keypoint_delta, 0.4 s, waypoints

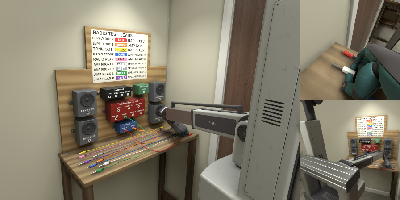R 251 575 1317, 25 88 40, 77 7 -63, 0, tips 18 36 103, 19 58 102, 6 35 84, -9 31 76, -18 32 68. Base. Camera 1419, 1 24 97, 100 -2 0

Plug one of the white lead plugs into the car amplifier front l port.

R500493501t504528479i506477481m500498494r500498494l502499493 B500500500
